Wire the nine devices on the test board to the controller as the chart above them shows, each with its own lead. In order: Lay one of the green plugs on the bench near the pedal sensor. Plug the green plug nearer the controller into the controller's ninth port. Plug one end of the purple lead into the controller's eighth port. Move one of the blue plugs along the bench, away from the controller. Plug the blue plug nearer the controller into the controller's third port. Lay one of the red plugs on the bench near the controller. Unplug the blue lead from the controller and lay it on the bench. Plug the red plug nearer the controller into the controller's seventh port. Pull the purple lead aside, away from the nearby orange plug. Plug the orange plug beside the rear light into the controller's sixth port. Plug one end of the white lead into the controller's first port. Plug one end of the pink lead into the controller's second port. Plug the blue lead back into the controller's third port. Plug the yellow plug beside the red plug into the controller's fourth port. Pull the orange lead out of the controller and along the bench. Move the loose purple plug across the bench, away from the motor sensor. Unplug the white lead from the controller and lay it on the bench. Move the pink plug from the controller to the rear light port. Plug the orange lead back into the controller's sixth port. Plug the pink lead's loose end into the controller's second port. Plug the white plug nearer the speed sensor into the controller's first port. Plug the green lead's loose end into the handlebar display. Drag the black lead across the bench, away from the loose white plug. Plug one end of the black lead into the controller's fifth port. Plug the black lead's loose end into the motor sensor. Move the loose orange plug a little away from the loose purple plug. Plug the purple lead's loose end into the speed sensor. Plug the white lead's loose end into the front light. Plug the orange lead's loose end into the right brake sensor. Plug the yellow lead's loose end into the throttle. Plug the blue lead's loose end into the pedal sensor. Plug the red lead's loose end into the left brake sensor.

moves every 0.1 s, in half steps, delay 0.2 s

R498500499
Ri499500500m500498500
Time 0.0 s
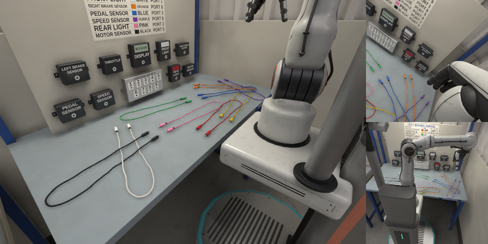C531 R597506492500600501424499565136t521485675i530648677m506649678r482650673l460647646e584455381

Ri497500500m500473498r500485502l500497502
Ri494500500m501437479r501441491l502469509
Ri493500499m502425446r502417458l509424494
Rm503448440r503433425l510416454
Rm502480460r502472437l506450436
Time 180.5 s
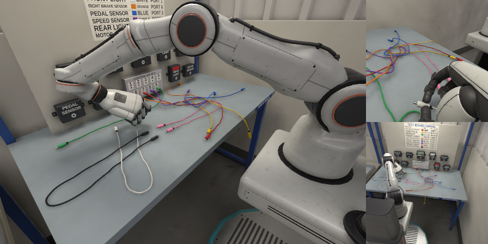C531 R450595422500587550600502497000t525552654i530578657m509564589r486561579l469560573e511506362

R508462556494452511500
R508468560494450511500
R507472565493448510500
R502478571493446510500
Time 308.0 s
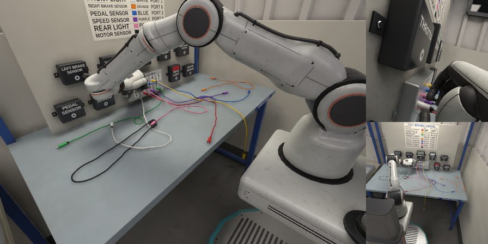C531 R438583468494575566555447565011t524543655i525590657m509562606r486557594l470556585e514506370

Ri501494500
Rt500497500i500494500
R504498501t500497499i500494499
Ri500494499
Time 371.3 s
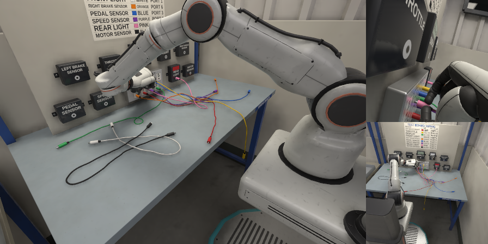C531 R448583475498576565558447562000t525553654i526578657m509564589r486561579l469559572e517504374

Rt501509496i501491496
R497494500t502508496i502492496
R497492500t502507496i501493496
hold
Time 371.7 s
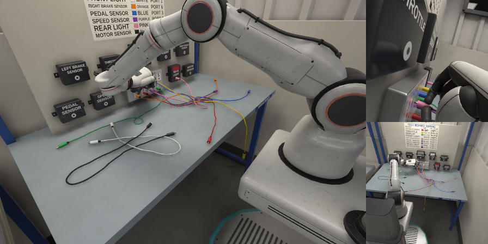C531 R447583475499576565558447562000t525552654i526578657m509564589r486561579l469559572e517504374

Rt502507497i501494497
Rt502507497
hold
Rt502508496i501493496m500499501r500500501
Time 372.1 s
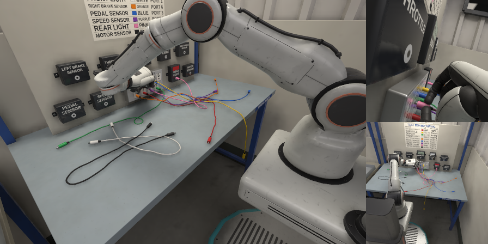C531 R447582475499576565558447562000t525552654i526578657m509564589r486561579l469559572e516504374

Rt503514493i503487493m500499502r500499502l501499501
Rt504520490i504482489r500499501
Rm500501500r500500499l501500500
R497496500i503481489
R498496503m500500499
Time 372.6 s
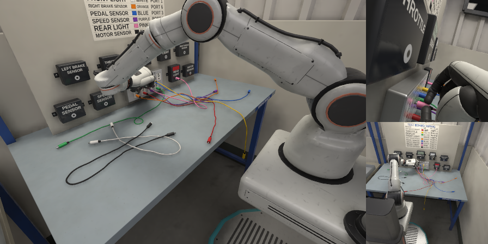C531 R447582475499576565558447562000t525552654i526578657m509563591r486560581l469558573e516504374

R494496505502500501500l500501500
R492496507
R491496506
R490496507502500501500
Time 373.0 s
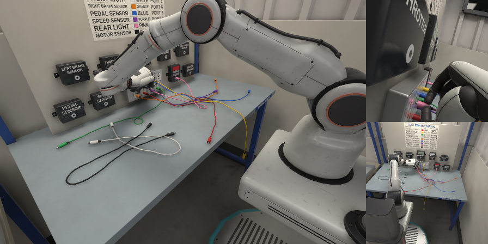C531 R447582475499575566558447562000t525553654i526578657m510564589r486561580l469559572e516505374

R490496507
R488496509500500500500
R491496508500502500500
R488496509
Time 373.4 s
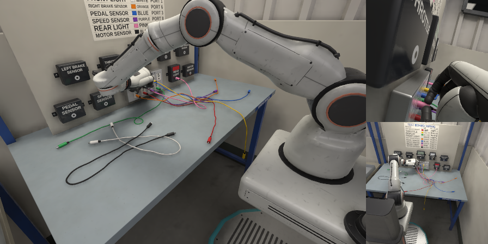C531 R446582476499575566559447561000t524553654i526579657m510564589r486561580l468560572e515506374

R488496509502500501500t503519490i504480488
hold
hold
R496498505500498500500
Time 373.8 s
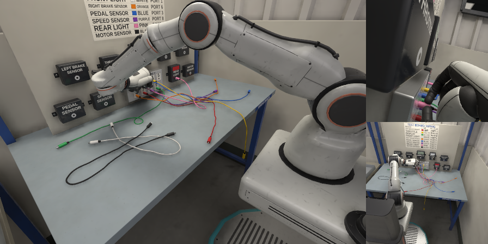C531 R445582476500575566560447560000t522553654i526579657m510564589r486561580l468560572e515508375

R500498503498496499500
hold
R500498503
hold
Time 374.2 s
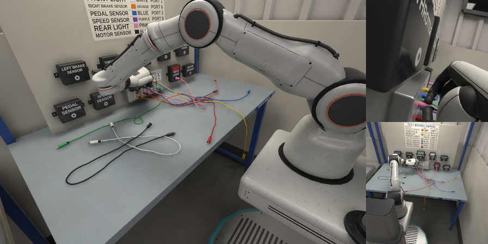C531 R445582476499575566559447561000t522553654i526579657m510564589r486561580l468560572e515507375

hold
R502498501t504516492i503483490
Rt504513494i503486492m500500499
R500496500500498500500t502511495i498487492
R501500498i494488492
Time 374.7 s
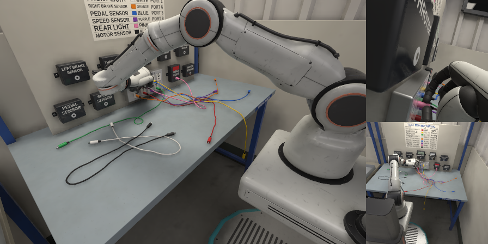C531 R446582477499575566559447561000t523553654i534578658m510564589r486561580l468560572e515507375

Rt504509495i500489493
Rt504509496i502490494
hold
Rt503508496i502491495
Rt502506497i501493496
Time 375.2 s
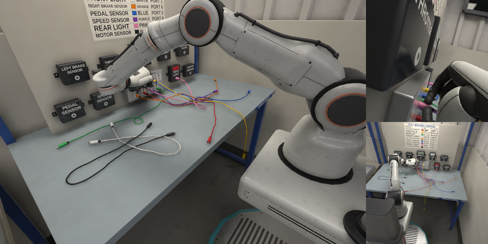C531 R445582476499575566558447562000t523552654i526578657m510564588r486561580l468560572e515506375

Rt500502499i500498499
Rt499500500i500501500
Rt500499500i500502500
Rt500498500i500502500
R503498500t500497500i499503500
Rt500494500i499507500m500499503r500499502l500499502
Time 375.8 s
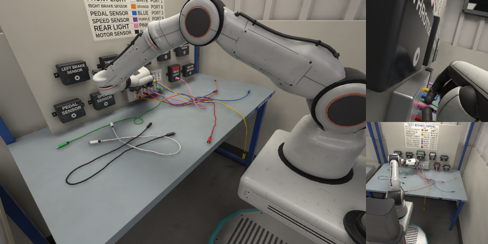C531 R445582476499575566558447562000t523551655i526580657m510564588r486561580l468560572e516506374

Rt501495500i499507499m500499508r500498506l500500504
Rt501498500m499498512r500498505l501498505
Rt501500500m499499510r500498509l502497508
R504494498m500500503
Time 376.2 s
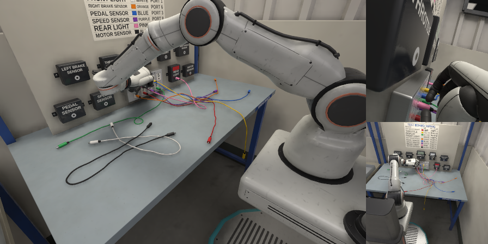C531 R445582476499575566558447562008t523545655i525587657m510562595r486559584l468559576e516506374

R505480486m500500503r500499506l501498504
R505462469i500499500m500500503l500500502
R500448440495502506500r500500502l500500502
R494452414489504512500t501497500i500502500m500501503
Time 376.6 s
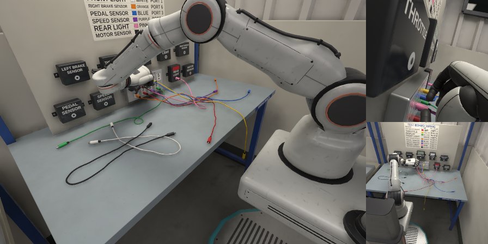C531 R446579474498575566558447562008t524546655i525588657m509561602r486557592l470555583e516504374

R485474396484506518500
R475500389482506521500
R471520391482506521500t500499500
R468528392481508523500
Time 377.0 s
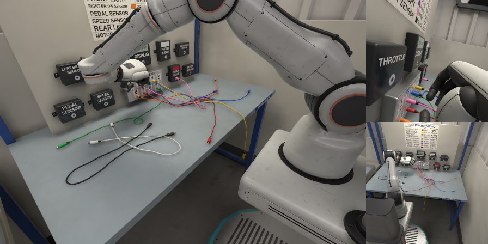C531 R443572454491580560565459564011t525543655i525590657m509562605r486557594l470556584e520494365

R467534396481508523500
R465540397481506523500
R462550400481506523500
R460556413481504523500
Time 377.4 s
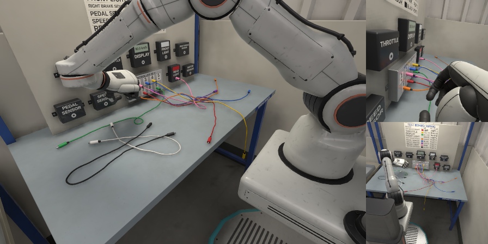C531 R434579431480584550574479564012t525543655i525591657m509562605r486557594l470556584e519492357

R460566443484502518500
R461570471489502512500
R471560496
R481540509
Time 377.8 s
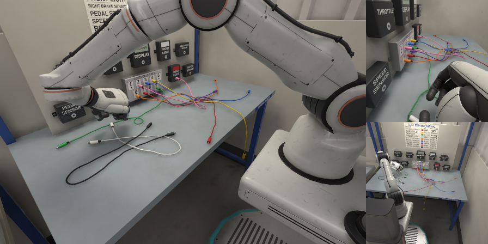C531 R424595414469586542578498562012t525543655i525591657m509562605r486557594l470556584e513499352

R494520508498498503500
hold
hold
hold
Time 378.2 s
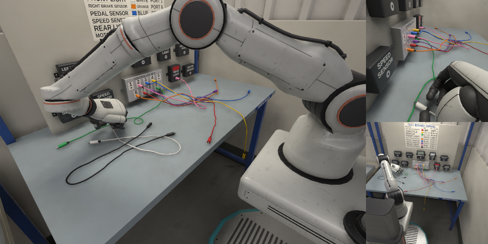C531 R421601415468586541578500562012t525543655i525591657m509562605r486557594l470556584e510504352

hold
hold
R502512511500504500500
R502524521500508500500
R503526517498506499500
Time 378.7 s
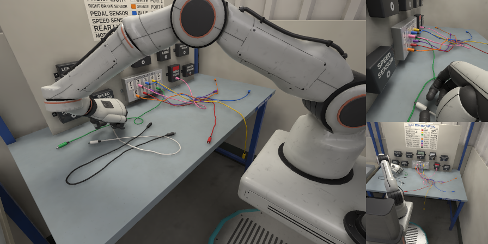C531 R421601415468586540578500562012t525543655i525591657m509562605r486557594l470556584e511503352

R502516507500502500500
R503510502
R503510502
R502506501
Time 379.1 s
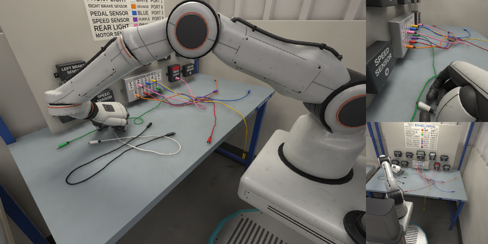C531 R421606418470586541581500559012t525543655i525591657m509562605r486557594l470556584e509509354

R502502501
Rt500503500i500497500
Rt499505500i500495500
hold
Ri500495500
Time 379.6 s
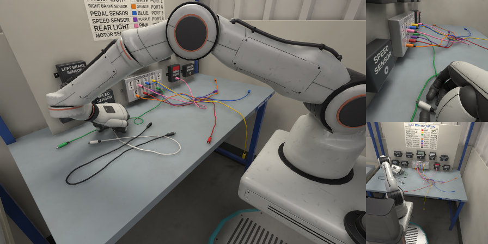C531 R421607418470586541580500559011t525543654i525590656m509562605r486557594l470556584e508510354

Ri501495500
Rt500502500i501495500
Rt500503500i501495500
Rt499503501i500495500
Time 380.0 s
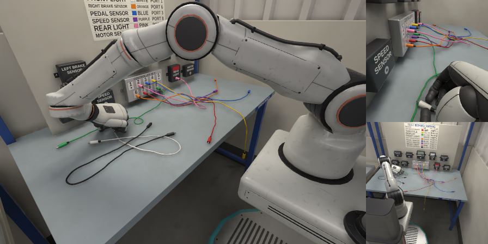C531 R421607418470586541580500559004t525548654i525584657m509562605r486557594l470556584e508510354

Rt499499501i499500500
Rt500506497i501494496m500500498r500500498l501500499
Rt501513493i503487492m500499495r500500496l501500496
Rt502518491i504483490r500500496
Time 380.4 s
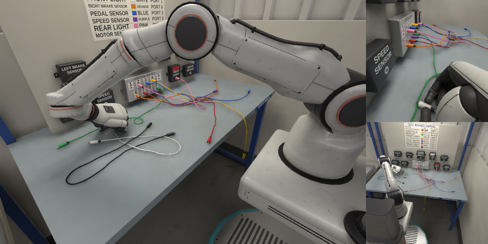C531 R421607418469586541580500559000t525549654i526580657m509562605r486557594l470556584e508510355

Rm500500495r500500496l501501496
Rt502518492i503483491m500500495r500500496l501501496
Rm500500496r500500496
Rm500500496r500501496l500501497
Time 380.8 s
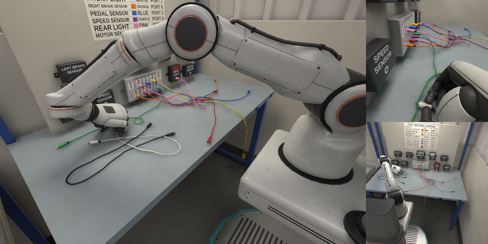C531 R421608418470586541581500559000t525551653i526578655m509561600r486557589l470556580e508510355

Rm500500496r500501496l500501497
Ri499483489m500500496r499501496l500501497
Rt503519491m500501496r499501497l500501497
hold
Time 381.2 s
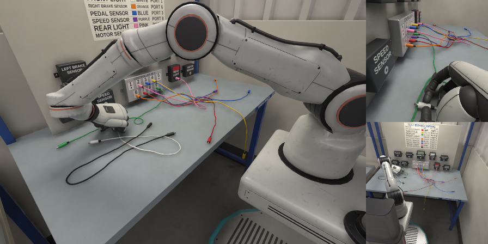C531 R421607418470586541581500559000t525551654i531578656m509561594r486558584l470557576e508510355

Rm500502498r500502498l500501498
hold
hold
Ri502483490r499502499
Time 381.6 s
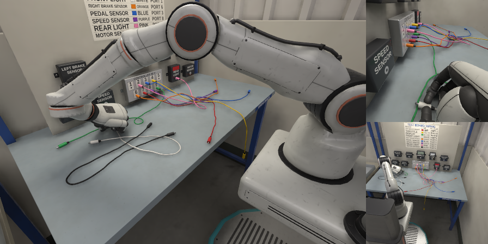C531 R421607418470586541580500559000t524552654i528578656m509563590r486559581l469559573e508510355

hold
hold
hold
hold
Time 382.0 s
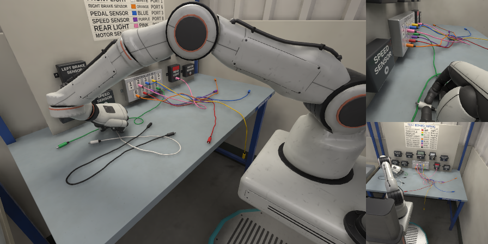C531 R421607418470586541580500559000t524552654i526578656m509564589r485561579l469559572e508510355

hold
hold
hold
R509478494
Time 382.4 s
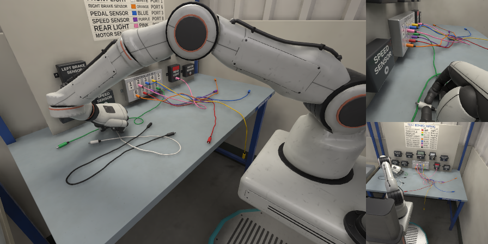C531 R421607418470586541580500559000t524552654i526578656m509564589r485561579l469559572e508510355

R517450490
R531418495505498494500
R546404509511494486500
R561414535518490479500
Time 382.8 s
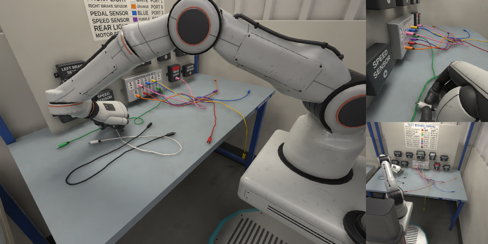C531 R423600417470586542580499560000t524552654i526578656m509564589r485561579l469559572e512502353

R571432562523488472500
R570454580525486469500
R568464590528486469500
R559476601528488469500
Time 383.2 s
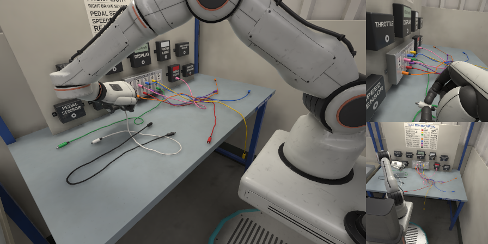C531 R437583427480584551572478565000t524552654i526578656m509564589r485561579l469559572e520490355

R545486608527488470500
R517504602520492480500
R493516590513496490500
R481516566
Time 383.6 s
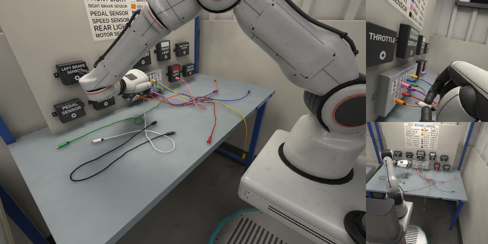C531 R448579450491577564557451566000t524552654i526578656m509564589r485561579l469559572e521491363

R483512542504500498500
R493504520
hold
R502498501t504517491i503485491m500500499
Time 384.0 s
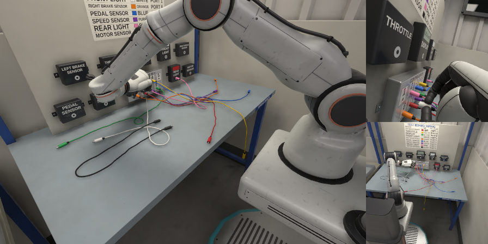C531 R445582462494575566555447565000t524552654i526578656m509564589r485561579l469559572e517498367

Rt503512494i502489494m500501498r500501499l500501500
Rt503508496i501493497r500501498l500501499
Ri501494497r500500499
Rm500500501l501500500
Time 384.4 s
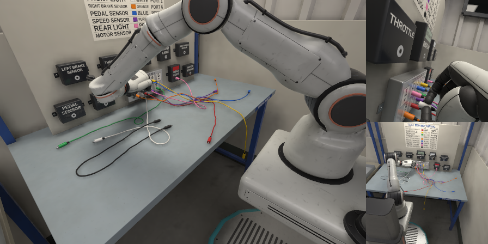C531 R444582462494574567555447564000t525552654i526578656m509564588r485562579l468560572e517499367

Ri501493496l501499501
hold
hold
hold
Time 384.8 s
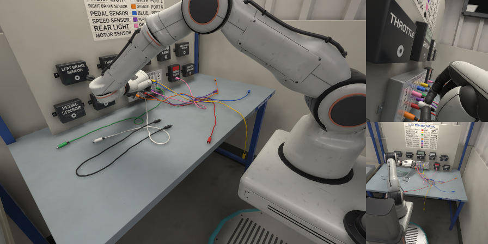C531 R444582462494574567555447564000t526552654i526578657m509565588r486561578l469560571e517499367

hold
R495498506498496499500
R488500513497494498500
R485500516495494496500
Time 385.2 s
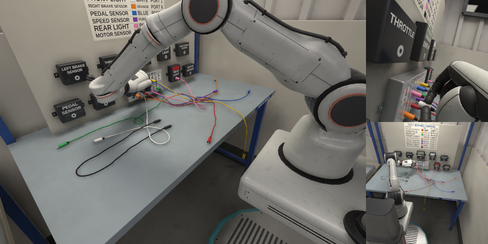C531 R444582462494574567555447564000t526552654i526578657m509565588r486561579l469559571e517499367

R484498515495494496500
R489496512498496499500i502492495r500500501
R494498508t501507497i502492496
R496498505
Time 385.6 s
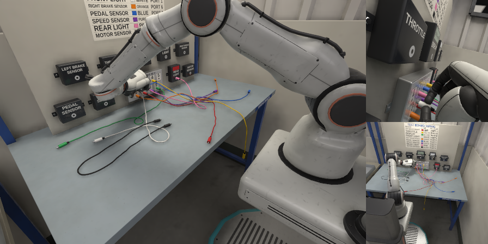C531 R440583465493576564551447568000t526552654i526578657m509565589r486561579l469559571e516500369

R498498503
R498498503
R498498503t501510496i501490495
Rt501512495i501489494
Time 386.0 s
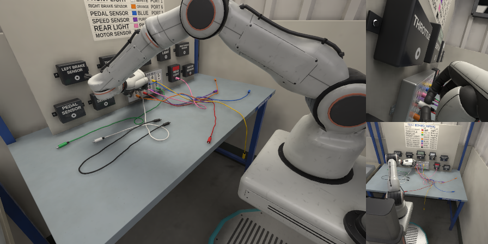C531 R439583467492576564550447569000t526551654i527578657m509565589r486561580l469559572e516502370

Rt502513493i503487492
Rt502515492i503485491
Rt502517491i503483490
Rt503518491i503482489
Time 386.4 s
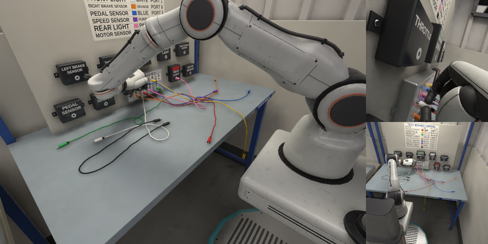C531 R439583467492576564550447569000t526552654i526578657m509565589r486561580l469559572e516502370

hold
hold
hold
R500496500
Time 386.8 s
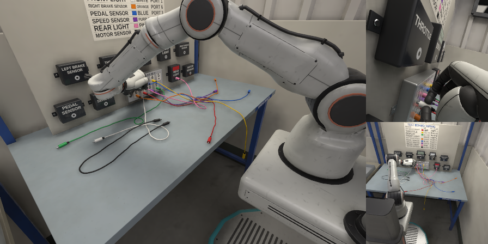C531 R439583467492576564550447569000t525552654i526578656m509565589r486561580l469559572e516502370

hold
R498494499
R497494500
R496494502
R493496502502500501500
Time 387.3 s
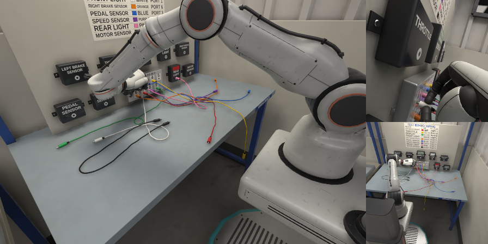C531 R439582467492576564550447569000t525552654i526578657m509565589r486561580l469559572e516502370

R492496504
R491496506502502501500
R491496506
R488496506
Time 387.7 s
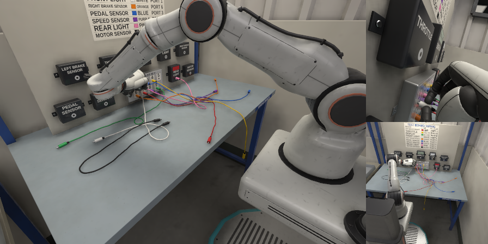C531 R438582468493576565551447568000t525552654i526578656m509565589r486561580l469559572e515503370

R487496508502500501500
R487496508t503517491
R486496509500500500500
R484496511500500500500
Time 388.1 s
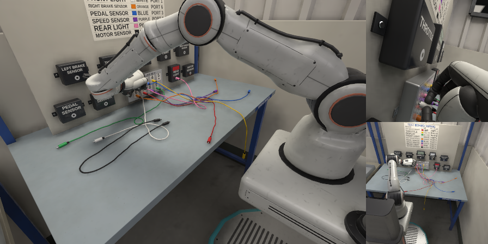C531 R438583468493575565553447567000t523552654i526578656m509565589r486561580l469559572e514505370

hold
R488498506
R492496504
R496496502498496499500
